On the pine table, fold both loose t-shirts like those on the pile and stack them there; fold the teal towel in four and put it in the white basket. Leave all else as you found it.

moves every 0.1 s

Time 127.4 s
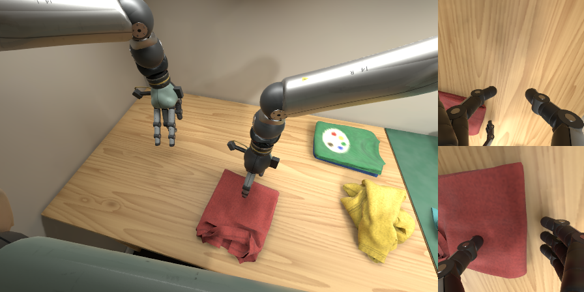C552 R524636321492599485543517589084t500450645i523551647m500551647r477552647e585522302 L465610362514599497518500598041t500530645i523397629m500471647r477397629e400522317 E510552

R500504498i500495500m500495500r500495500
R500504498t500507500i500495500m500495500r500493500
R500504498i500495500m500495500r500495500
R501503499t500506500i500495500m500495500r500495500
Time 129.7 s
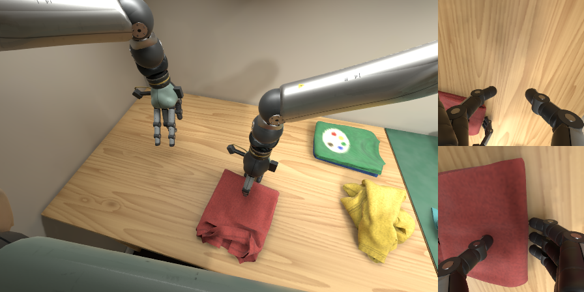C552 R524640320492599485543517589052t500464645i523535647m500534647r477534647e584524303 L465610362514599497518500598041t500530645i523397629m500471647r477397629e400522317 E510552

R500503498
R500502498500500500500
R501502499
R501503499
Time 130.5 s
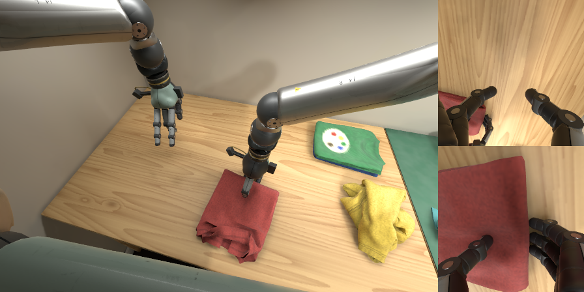C552 R524642320493599485543516589052t500464645i523534646m500534646r477534646e583526304 L465610362514599497518500598041t500530645i523397629m500471647r477397629e400522317 E510552

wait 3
Ri500500501
R500502497498499501500t500501500
R500503497497499501500t500507499i500497500m500497500r500496500
R500503496497500501500t500517497i500491499m500491499r500491499
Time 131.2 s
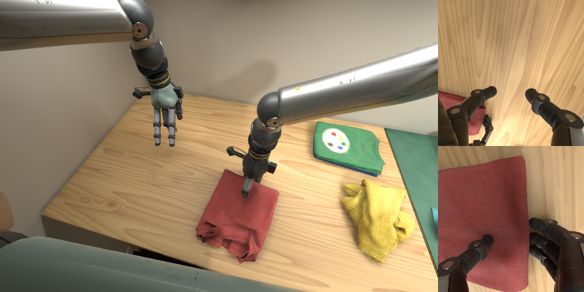C552 R524642320493599485543517589052t500465645i523534646m500534646r477534647e583526304 L465610362514599497518500598041t500530645i523397629m500471647r477397629e400522317 E510552

R499503495496500502500t500527492i500485497m500485497r500485497
R499502495t500529489i500482496m500483496r500483496
R500501496497500501500t500520492i500486497m500486497r500487497
R500500496497500501500t500507499i500492500m500492500r500492500
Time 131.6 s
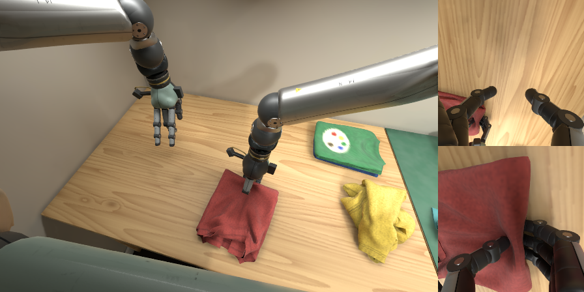C552 R523643319491598480542522588007t500492637i523517643m500517643r477517643e584527304 L465610362514599497518500598041t500530645i523397629m500471647r477397629e400522317 E510552

R499501497497500501500t500497504i500498501m500498501r500498501
R499502497497500501500t500494505i500501502m500500502r500500502
R499502496497500502500t500490505i500504502m500503502r500504502
R500502496t500487505i500506502m500506502r500506502
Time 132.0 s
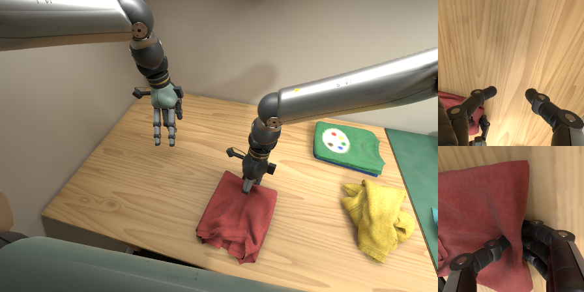C552 R523643318489596476542526587009t500489641i523516644m500515644r477515645e584529304 L465610362514599497518500598041t500530645i523397629m500471647r477397629e400522317 E510552

R500503495497499501500t500487504i500506502m500507502r500507502
R499503495496499501500t500491503i500505502m500505502r500505502
R500503496496500502500t500494502i500504502m500504502r500504502
R500503495496500502500t500500501i500500502m500500502r500500501
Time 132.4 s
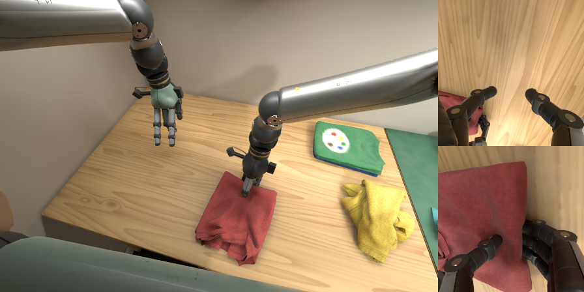C552 R523643318487595472541530586023t500478644i523519645m500519645r477518646e585529304 L465610362514599497518500598041t500530645i523397629m500471647r477397629e400522317 E510552

R499503495496500502500t500504499i500501501m500500501
R499503494496500502500t500515495i500495499m500495499r500494499
R499502495496500502500t500525488i500489496m500489496r500488496
R500501496496500501500t500527486i500487495m500487495r500486495
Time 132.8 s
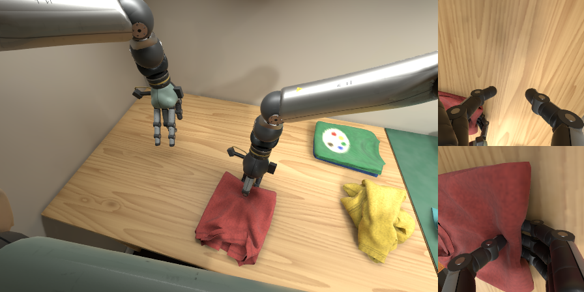C552 R522643316484593468540536584008t500489641i523514644m500514645r477514645e585531304 L465610362514599497518500598041t500530645i523397629m500471647r477397629e400522317 E510552

R499500497496500501500t500520490i500488496m500488496r500488496
R499500496497500502500i500492498m500488496r500491497
R499501496497500502500i500494499m500486496
R500502496496500502500t500514493i500495499
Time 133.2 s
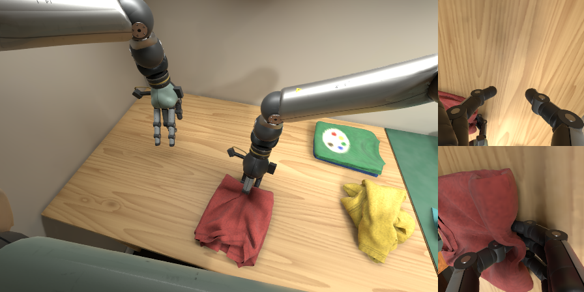C552 R522643316482591463540541582001t500496639i523506642m500515645r477504642e585532305 L465610362514599497518500598041t500530645i523397629m500471647r477397629e400522317 E510552

R500502496496500502500i500495499m500485496r500495499
R500503497496500502500t500515492m500485495
R500503497496499502500i500495498m500484495r500495499
R500503497497499501500t500516491i500495498m500484495r500495498
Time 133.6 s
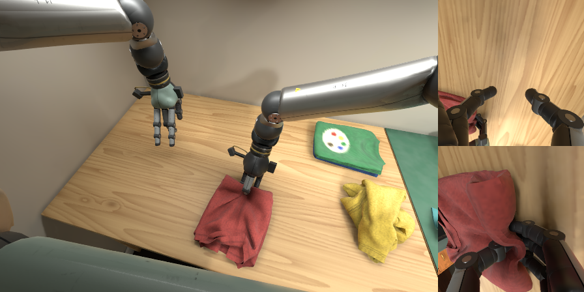C552 R522643316480589459539546580000t500496639i523504643m500514645r477503642e585533305 L465610362514599497518500598041t500530645i523397629m500471647r477397629e400522317 E510552

R500502497i500495498r500495498
Ri500495498m500483495r500495498
Rt500516490i500495498
R501502498t500517490r500495498
Ri500495498m500482494
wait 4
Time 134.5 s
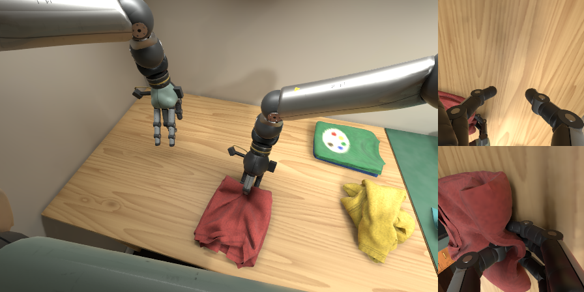C552 R522643316480588457538547580000t500496640i523502642m500514646r477500642e584533305 L465610362514599497518500598041t500530645i523397629m500471647r477397629e400522317 E510552

R500493497
R500485496501501500500
R500479497502501500500t500517490i500495498m500481493r500496498
R501478497m500480492
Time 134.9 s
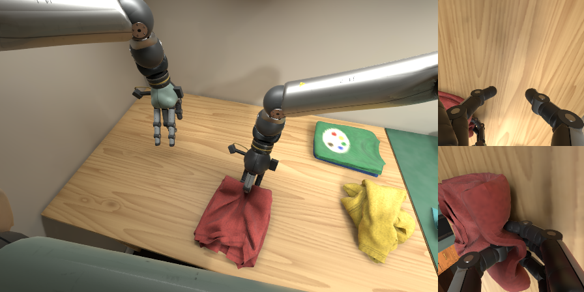C552 R521638315480589458538546580000t500498639i523501642m500516647r477500642e586530303 L465610362514599497518500598041t500530645i523397629m500471647r477397629e400522316 E510552

R501477498502500499500t500516490m500479492r500495498
R501476498503500499500i500496499
R500475498503500498500
R500474498504500498500
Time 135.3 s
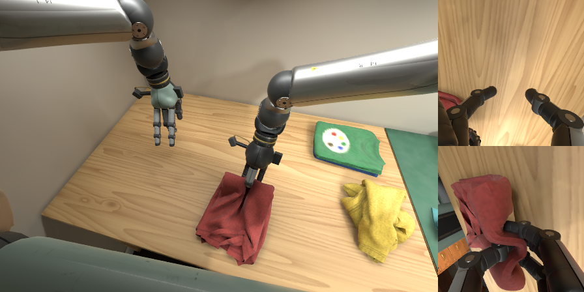C552 R522629314481590462539543581000t500500639i523499642m500516648r477498641e588522301 L465610362514599497518500598041t500530645i523397629m500471647r477397629e400522317 E510552

R501473498505500497500t500516490m500478491
R501472498505500497500
R502470498506500497500m500477491
R502470498506500498500i500497498
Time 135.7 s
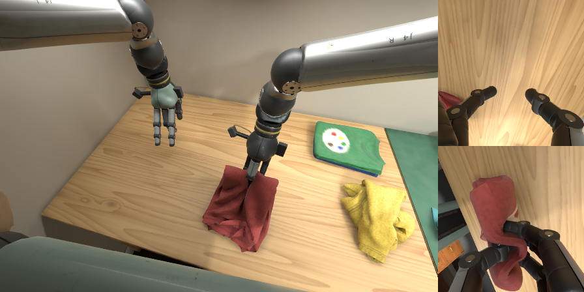C552 R522617314485594469541535584000t500500639i523498642m500516648r477498641e590513296 L465610362514599497518500598041t500530645i523397629m500471647r477397629e400522317 E510552

R502470498506501497500r500496499
R502469499506502496500
R502470501506502497500
R503470502507502497500i500497499m500476491
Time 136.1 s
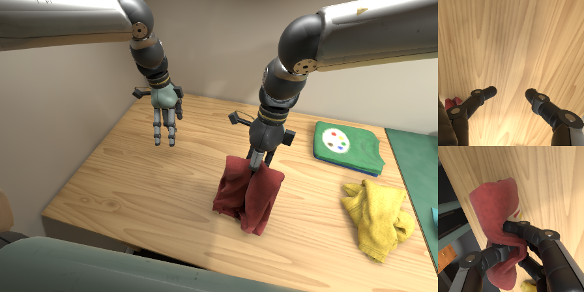C552 R523602315489597480545523586000t500501639i523498641m500517648r477496642e591504290 L465610362514599497518500598041t500530645i523397629m500471647r477397629e400522317 E510552

R504472503507503496500r500497498
R505473504506503496500
R505473505506503497500t500516490r500497498
R506475505505503497500
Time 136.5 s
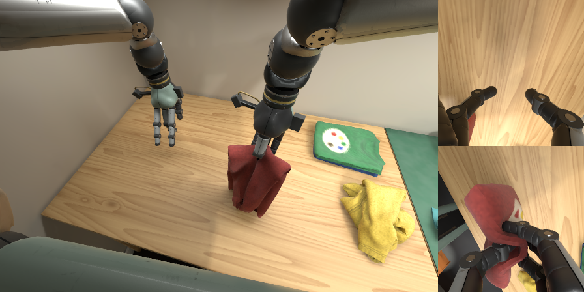C552 R524591317494599489549513586000t500501639i523497641m500517648r477496641e591496284 L465610362514599497518500598041t500530645i523397629m500471647r477397629e400522317 E510552

R507478505504503497500i500497498
R507479506503504498500m500475490
R507480506503504498500r500497499
R508480506503504498500i500497499e496488489
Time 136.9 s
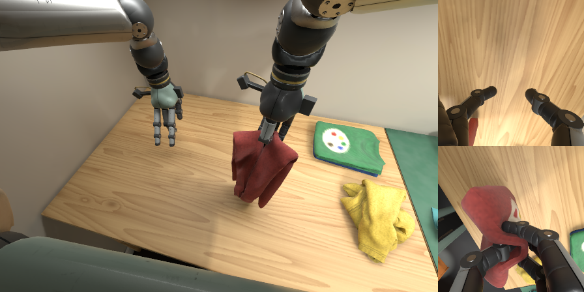C552 R527582320497600495554506584000t500501639i523497641m500517649r477496641e590491280 L465610362514599497518500598041t500530645i523397629m500471647r477397629e400522317 E510552

R508482506503504498500
R508483505503504498500
R505490502t500516490
R502496500r500497498
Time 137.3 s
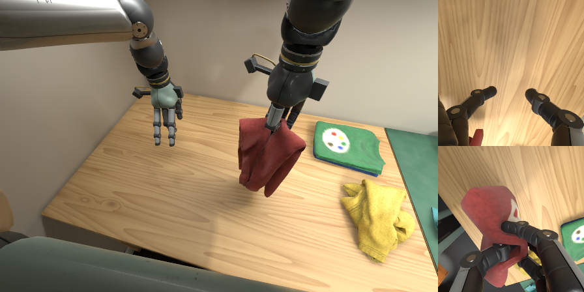C552 R531574323500600499559501581000t500501639i523496641m500517649r477496642e589487276 L465610362514599497518500598041t500530645i523397629m500471647r477397629e400522317 E510552

Rm500474490
Ri500497498r500496498
Rt500516489
hold
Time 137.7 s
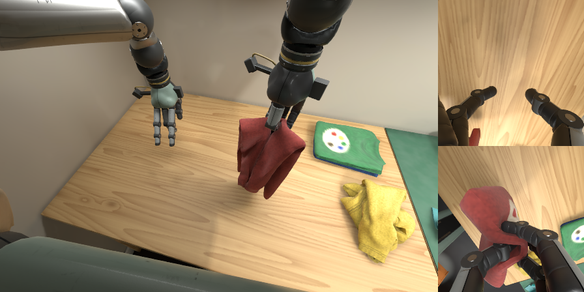C552 R531574323500600499559501581000t500502640i523496641m500517649r477495641e589487276 L465610362514599497518500598041t500530645i523397629m500471647r477397629e400522317 E510552

Ri500497499
hold
hold
Rm500473489
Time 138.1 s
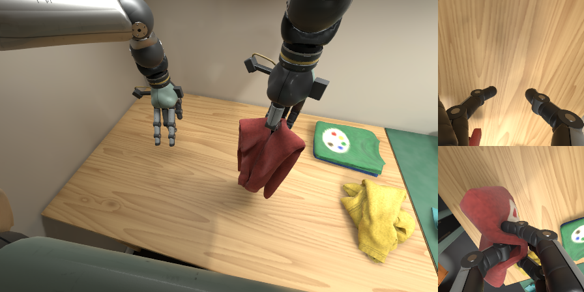C552 R530574323500600499559501581000t500502640i523496641m500517649r477495641e589487276 L465610362514599497518500598041t500530645i523397629m500471647r477397629e400522317 E510552

Rt500517489i500497498
hold
R501499499
hold
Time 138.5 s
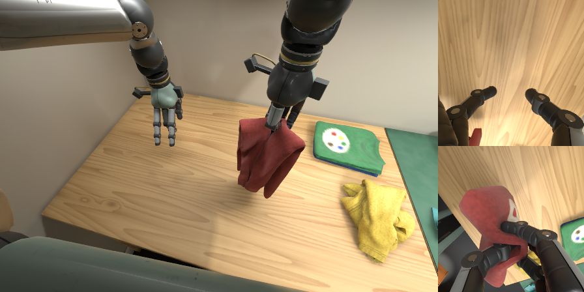C552 R531574323500600499559501581000t500502640i523495641m500517649r477495641e589487276 L465610362514599497518500598041t500530645i523397629m500471647r477397629e400522317 E510552

Ri500497499
hold
hold
Rr500496498
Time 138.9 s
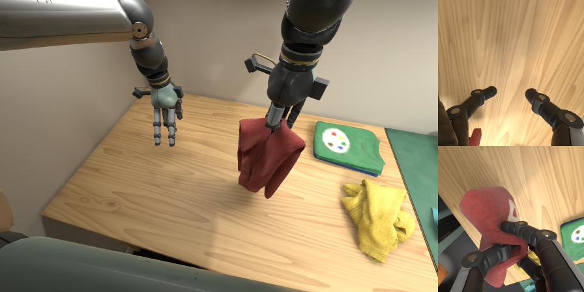C552 R531574323500600499559501581000t500502640i523495641m500517649r477495641e589487276 L465610362514599497518500598041t500530645i523397629m500471647r477397629e400522317 E510552

hold
Ri500497498
hold
hold
hold
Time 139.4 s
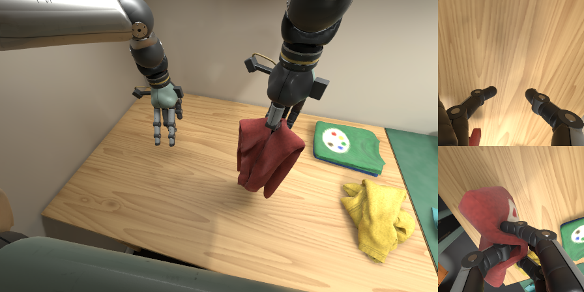C552 R531574323500600499559501581000t500502640i523495641m500517649r477494641e589487276 L465610362514599497518500598041t500530645i523397629m500471647r477397629e400522317 E510552

hold
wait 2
R501500506502499499500
R502500514503499499500
R502500517503499499500
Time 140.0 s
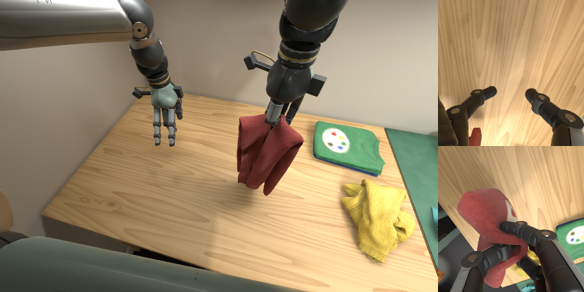C552 R531574327501600502558498582000t500502640i523495641m500517649r477494641e588487277 L465610362514599497518500598041t500530645i523397629m500471647r477397629e400522317 E510552

R503500518504498498500
R503500519504498498500
R502500519504498498500
R503500520504498498500
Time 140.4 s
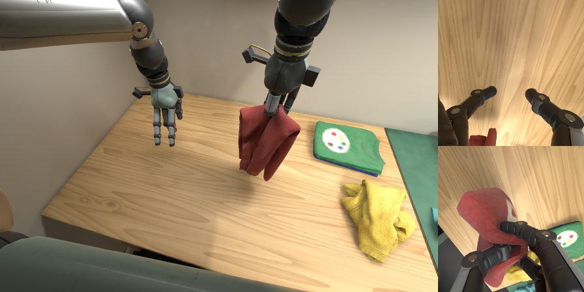C552 R532575335504600507555492583000t500502640i523495641m500517649r477494641e584487279 L465610362514599497518500598041t500530645i523397629m500471647r477397629e400522317 E510552

R503500520504498498500
R503500521504498498500
R503500522504498498500
R503500523504498498500
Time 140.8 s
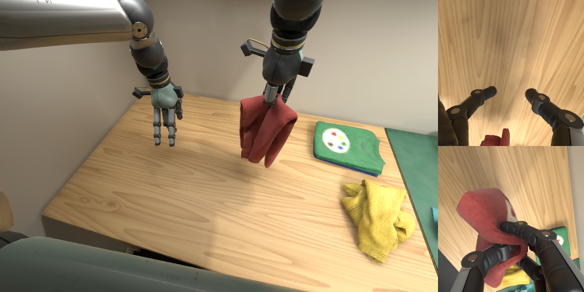C552 R533575345506599512552486584000t500502640i523495641m500517649r477494641e579487281 L465610362514599497518500598041t500530645i523397629m500471647r477397629e400522317 E510552

R504500523504498498500
R504499524505498498500
R503499525505498498500
R503500525504498498500e484503507
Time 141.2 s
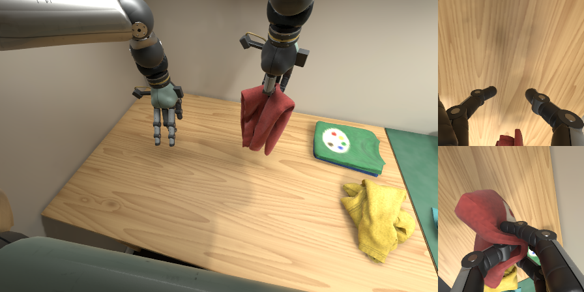C552 R534575358509598519549479585000t500502640i523495641m500517649r477494641e574489284 L465610362514599497518500598041t500530645i523397629m500471647r477397629e400522317 E510552

R503501525504498498500e481499504
R503500524505498498500e479497501
R504499524505498498500e479499502
R504499524505498498500e481501503
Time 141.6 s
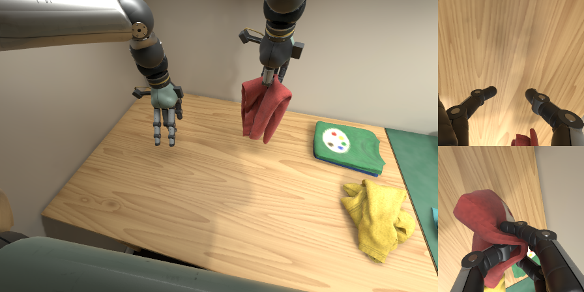C552 R536576370512596525546472584000t500502640i523495641m500517650r477494641e565488285 L465610362514599497518500598041t500530645i523397629m500471647r477397629e400522317 E510552

R504499524506497498500e482502504
R503500522506497497500e484504505
R503501521505498497500e486506506
R503502519505498498500e488507506
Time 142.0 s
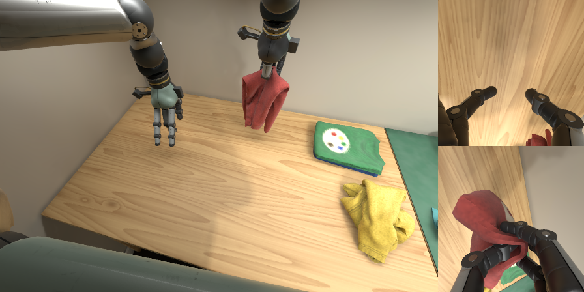C552 R537577380515593533541464584000t500502640i523495641m500518650r477494641e558489287 L465610362514599497518500598041t500530645i523397629m500471647r477397629e400522317 E510552

R503501518506497498500e490506505
R503501515506497497500e491506505
R502501512505498497500e493506505
R501502509505498498500e495505504
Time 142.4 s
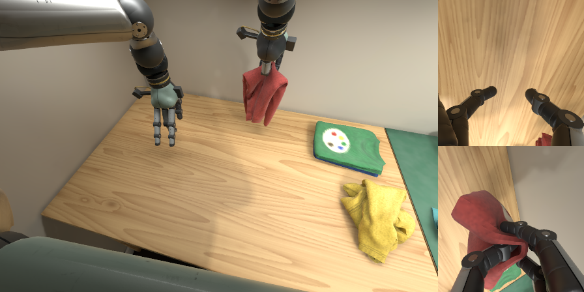C552 R538578387517590540536456582000t500502640i523495641m500518650r477494641e554491288 L465610362514599497518500598041t500530645i523397629m500471647r477397629e400522316 E510552

R501503507506497498500
R501504503505497498500
R501507500504499498500
R500516497503500498500
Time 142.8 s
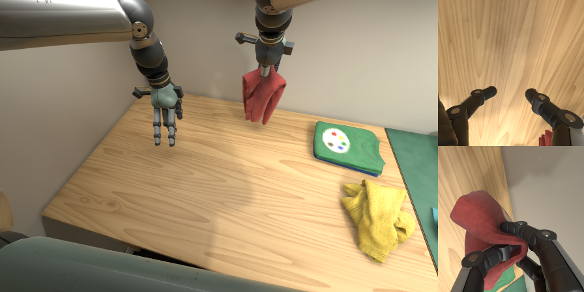C552 R538581389519586547532449580000t500503640i523495641m500518650r477494641e554491289 L465610362514599497518500598041t500530645i523397629m500471647r477397629e400522317 E510552

R499525495503500499500
R499527495
R499527493502500500500
R498524490502499499500
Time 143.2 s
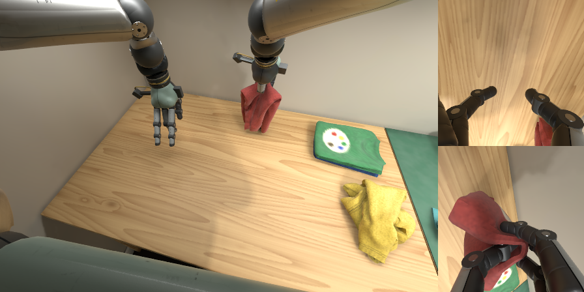C553 R537593387520585549532447578000t500503640i523495641m500518650r477494641e554494291 L465610362514599497518500598041t500530645i523397629m500471647r477397629e400522316 E510552

R496521487502499499500e503510508
R495519485e507511509
R495519483502500500500e505509507
R495519482
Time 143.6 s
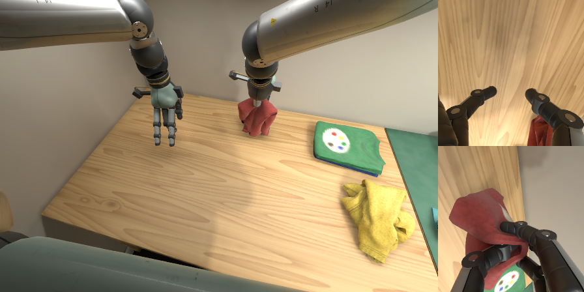C552 R535601382520583551531445577000t500503640i523495641m500518650r477494641e557497294 L465610362514599497518500598041t500530645i523397629m500471647r477397629e400522316 E510552

R494518481501500499500
R493517481501500499500
R493516481501500500500
R494516482502500500500e500510507
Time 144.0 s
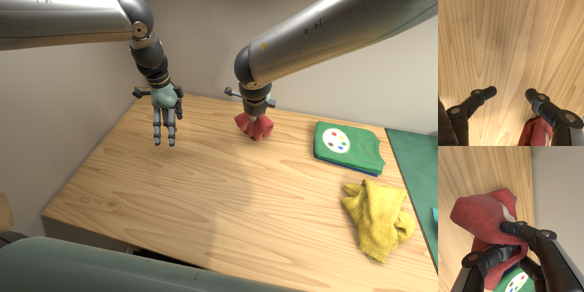C552 R531610373521582553530443576000t500503640i523495641m500518650r477494641e555499295 L465610362514599497518500598041t500530645i523397629m500471647r477397629e400522317 E510552

R495517483502500499500e504514510
R496517483502500499500e506517511
R495515483e505517511
R494514483502500499500e499514508
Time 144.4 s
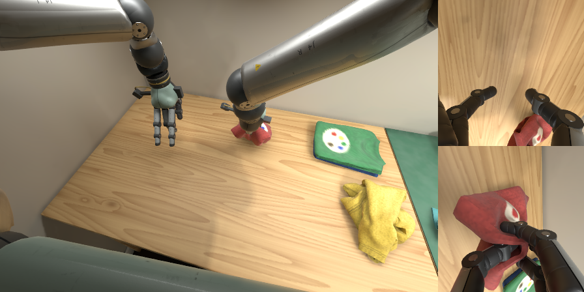C552 R529617366522580555530441575000t500503640i523495641m500518650r477494641e557505299 L465610362514599497518500598041t500530645i523397629m500471647r477397629e400522316 E510552

R494514484e492511506
R494515483502500499500e490510505
R495513484e495513507
R495513484502500500500e500518509
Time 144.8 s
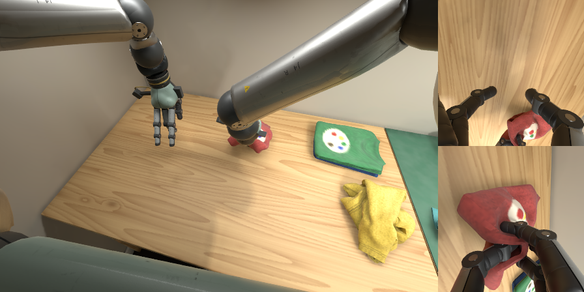C552 R526624360523578558529438573000t500503640i523495641m500518650r477494641e554510301 L465610362514599497518500598041t500530645i523397629m500471647r477397629e400522317 E510552

R496512485502500500500e498515507
R495512484502500499500e496516507
R494510484502500499500e498520508
R494509484e497516506
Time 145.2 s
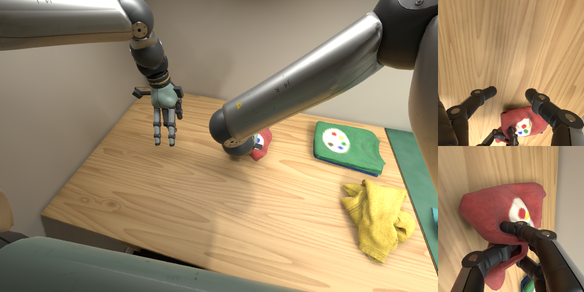C552 R524628354524577560528436571000t500503640i523495641m500518650r477494641e554516304 L465610362514599497518500598041t500530645i523397629m500471647r477397629e400522317 E510552

R496510484501500500500
R495509484501500499500
R495508484501500499500
R495507484
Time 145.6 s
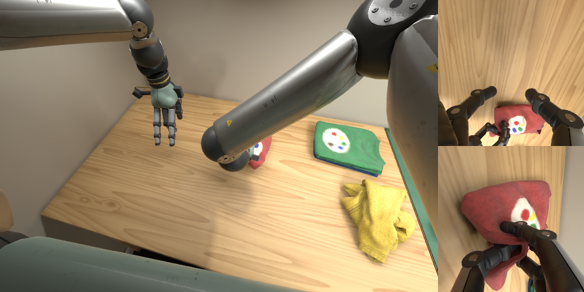C552 R521632348524576561528435570000t500503640i523495641m500518650r477494641e549520305 L465610362514599497518500598041t500530645i523397629m500471647r477397629e400522317 E510552

R495508484501500500500
R495508484
R495507485501500500500
R495507485
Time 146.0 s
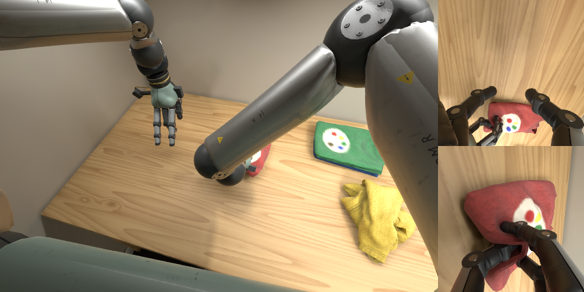C552 R518636341524575562528434569000t500503640i523495641m500518650r477494641e544523306 L465610362514599497518500598041t500530645i523397629m500471647r477397629e400522317 E510552

R495507485501500499500
R497504490
hold
hold
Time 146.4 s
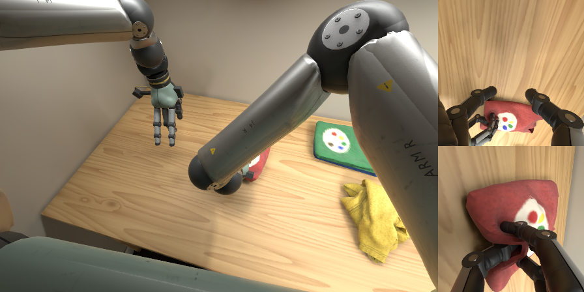C552 R517638338525574562527433569000t500503640i523495641m500518650r477494641e540525306 L465610362514599497518500598041t500530645i523397629m500471647r477397629e401522317 E510552

hold
hold
R501499499500500501500t500513491i500499499m500474489r500499499
Rt500504498i500504502m500480493r500504502
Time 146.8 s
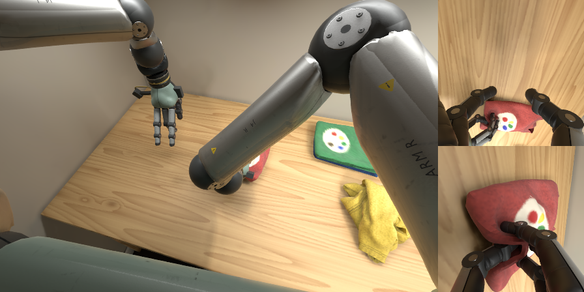C552 R517638338525574562528433569000t500503640i523495641m500518650r477494641e540525306 L465610362514599497518500598041t500530645i523397629m500471647r477397629e400522317 E510552

Rt500489504i500513505m500490496r500514505
R501498499t500481505i500519505m500496497r500520505
Rt500480505i500519504m500496496r500520504
Rt500482504i500512502m500498497
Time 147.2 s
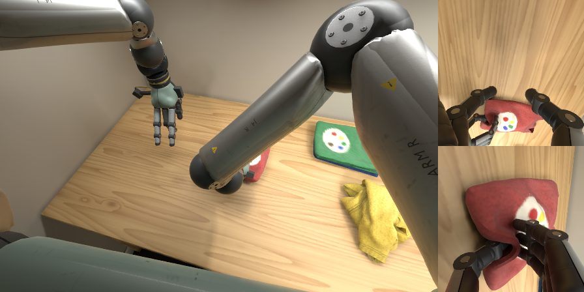C552 R517638338524574562528433569007t500489644i523511646m500514647r477511646e540525306 L465610362514599497518500598041t500530645i523397629m500471647r477397629e400522317 E510552

Ri500504501m500500499r500504501
Rt500497500i500501500m500502500r500501500
Rt500499500i500502500m500504501r500501500
R500499499
Rt500497500i500505500m500506501r500505500
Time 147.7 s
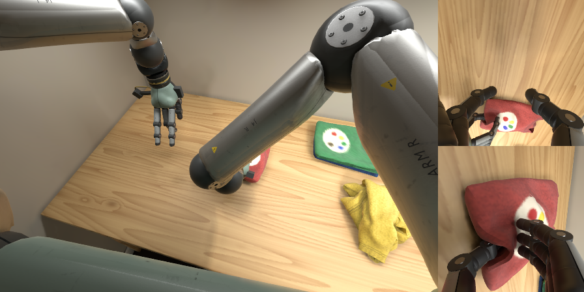C552 R517638338524574562528433569018t500481645i523517647m500516647r477517647e540525306 L465610362514599497518500598041t500530645i523397629m500471647r477397629e400522317 E510552

R501498499r500504500
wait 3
Rt500499500r500501500
Rt500496500i500503500m500503500r500503500
R500499499
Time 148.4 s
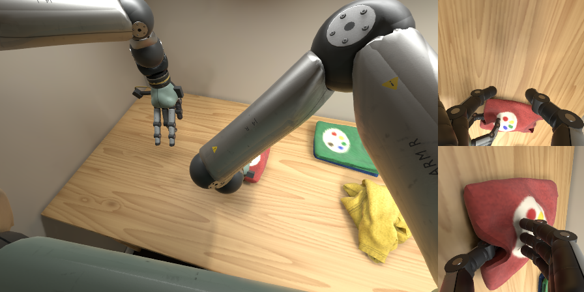C552 R517637338524574562528433569027t500477645i523522647m500522647r477522647e540525306 L465610362514599497518500598041t500530645i523397629m500471647r477397629e400522317 E510552

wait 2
Rr500501500
Ri500501500m500501500r500501500
Rt500497500i500503500m500504500r500504500
R501498498
hold
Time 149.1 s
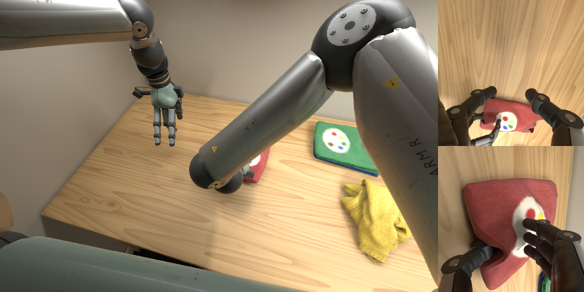C552 R517637338524574562528433569036t500473645i523526647m500526647r477526647e540525306 L465610362514599497518500598041t500530645i523397629m500471647r477397629e400522317 E510552

hold
Ri500501500
Rt500499500
Rt500496500i500504500m500503500r500503500
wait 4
R500499498
